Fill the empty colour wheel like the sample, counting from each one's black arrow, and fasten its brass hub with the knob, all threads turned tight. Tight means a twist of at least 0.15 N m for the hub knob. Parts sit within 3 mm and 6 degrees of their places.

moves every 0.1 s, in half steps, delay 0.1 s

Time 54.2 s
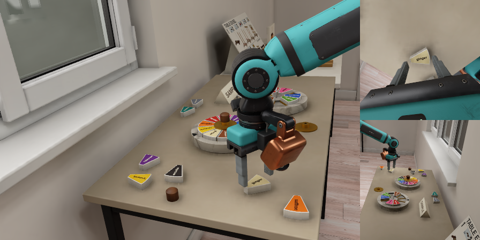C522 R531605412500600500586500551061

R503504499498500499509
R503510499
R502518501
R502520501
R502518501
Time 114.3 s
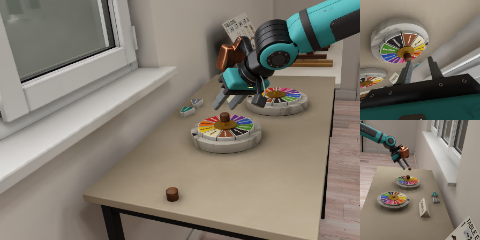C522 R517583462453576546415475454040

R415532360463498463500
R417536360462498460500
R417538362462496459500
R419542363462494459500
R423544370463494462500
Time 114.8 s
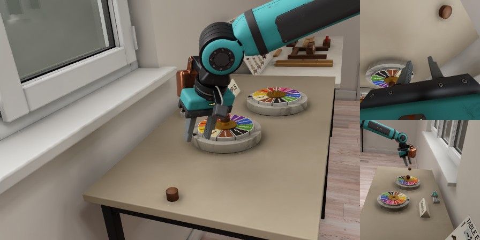C522 R499590433475594524410487457040

R435548387466494468500
R448550410473496474500
R467546444483496480500
R485538472490498488500
R496524491
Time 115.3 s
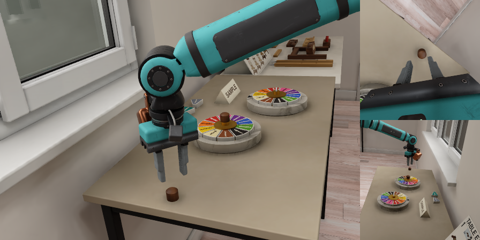C522 R486600410497600502410499455040

hold
hold
hold
hold
R501508503500500500511
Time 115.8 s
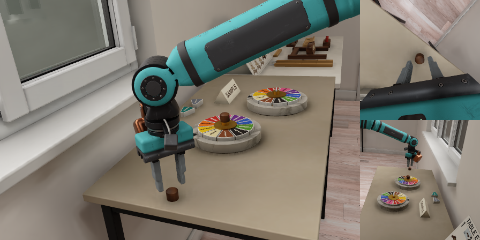C522 R485603409500600500411500455040

R502518505499500497500
R502528505
R501532503
R502528501
R502520501
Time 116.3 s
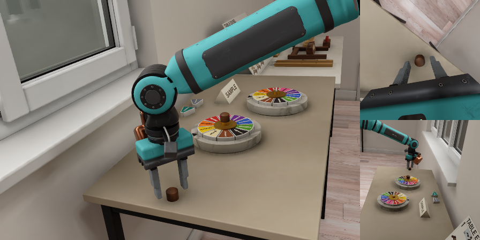C522 R485608410501600500411501455051

R502510501
hold
hold
R503498499
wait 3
R502498501499500502468
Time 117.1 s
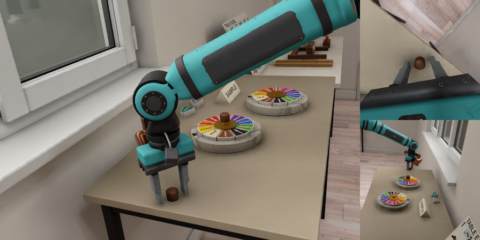C522 R485610410501600500411501455051

hold
hold
hold
R502494501
R502480501
R504460504501498503492
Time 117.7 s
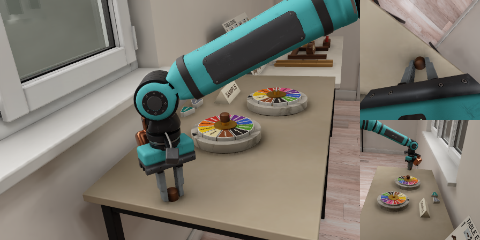C522 R485610410500600499411500455026

R517432524503482508500
R533414550503464513500
R555414582503440511500
R574428608505424508500
R584448621508414503500
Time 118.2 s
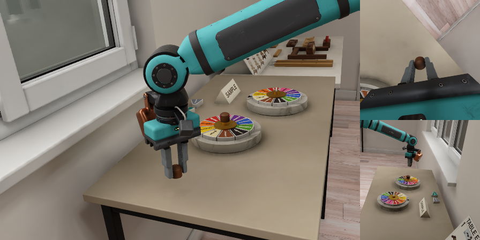C522 R489597417495600500420496440026

R588460627507410501500
R590468630509408498500
R592472631509406499500
R594476630510408498500
R594480630510408497500
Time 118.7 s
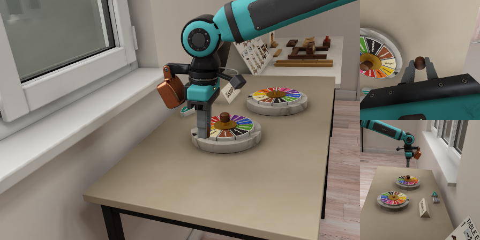C522 R507589444493600501474499403026

R592484630510410497500
R592486631510410496500
R592488629509410495500
R592488629508410494500
R591492630509410495500
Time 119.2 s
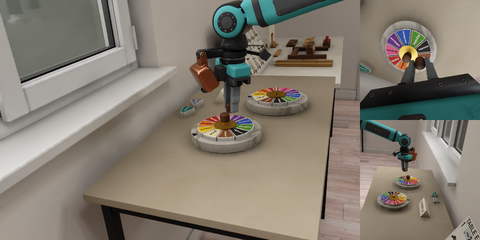C522 R527586472493600502540505409026

R591494631509410494500
R593496630508410494500
R593498629507410493500
R592500631505410494500
R593504630505410493500
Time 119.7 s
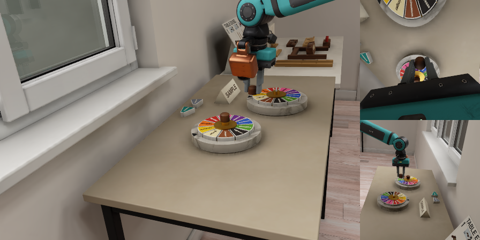C522 R546585499494600503588507454026

R591508629504412492500
R588512622505414493500
R577520608502424494500
R564526587500436494500
R543530558497458493500
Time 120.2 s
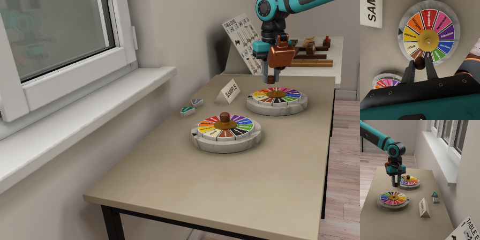C522 R565587526496600502599503516026

R523528531497476495500
R510518509
hold
R501500498
hold
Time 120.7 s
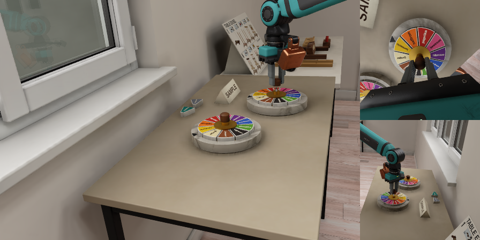C522 R571592534499600500594501535026

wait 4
R501496496
hold
hold
R501500496
R500504496
R500506496
R501508496
R501508498
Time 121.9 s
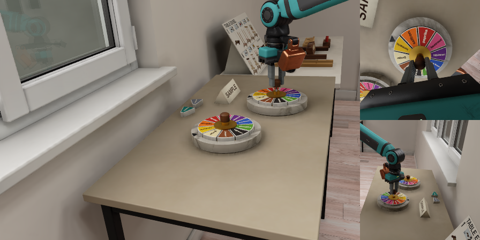C522 R571593534499600500594501535026

R501510498
R501510498
R501508496
R501506496
hold
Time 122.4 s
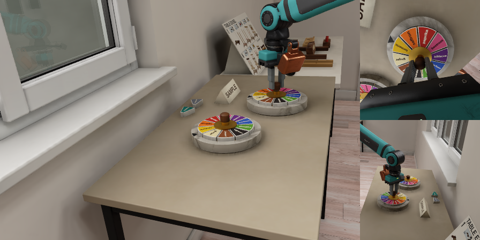C522 R571596534499600500594501535026

R501500498
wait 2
R501500498498510499500
R501500498498526499500
R501500496498562499500
R501500498500598500500
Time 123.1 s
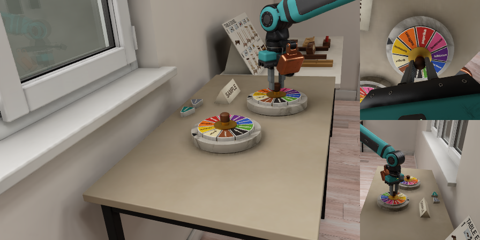C522 R571596534499600500596501526026

R500500498500622500500
R500500498500630500500
R502500498500632500500
R501500497498634501500
R501500497498634501500
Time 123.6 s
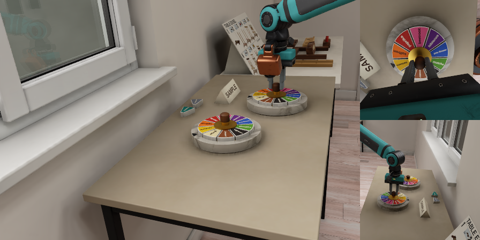C522 R571596534499600500582501442026

R500500497498634501500
R502500497500634500500
R502500496500634500500
R501500496498634499500
R502500496498634500500
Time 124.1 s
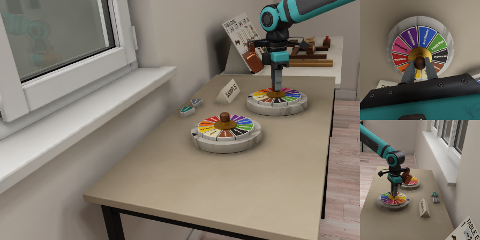C522 R571596534499600500497500400026

R501500496498634500500
R501500497498634501500
R501500497498634501500
R502500496498634501500
R501500496498634499500
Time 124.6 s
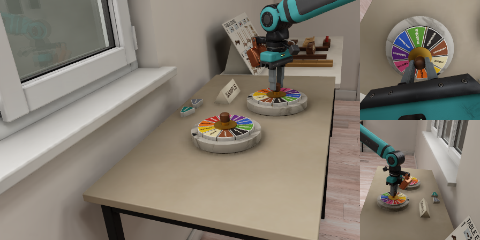C522 R571596534499600500415499447026

R502500496498634499500
R501500496498634499500
R500500496498634500500
R501498496498634500500
R501498496498634501500
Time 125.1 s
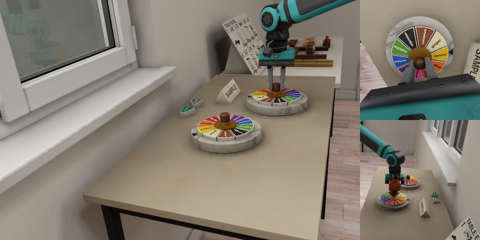C522 R571596534499600500409499542026

R501498497500634500500
R502498496499634499500
R501498496498634499500
R502498496497634501500
R501498496498634501500
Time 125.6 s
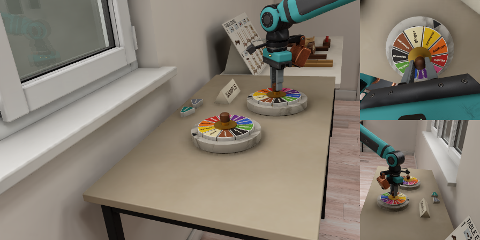C522 R571596534499600501485499599026

R500498496498630500500
R499498496498610500500
R501498497498586501500
R501498497498552501500
R500498497498526501500
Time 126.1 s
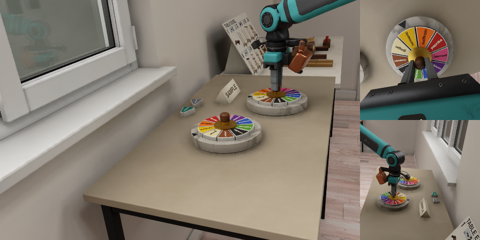C522 R571596534499600501562500578026

hold
hold
hold
R500498497499488501511
R500498497499472501500
R500498497498438501500
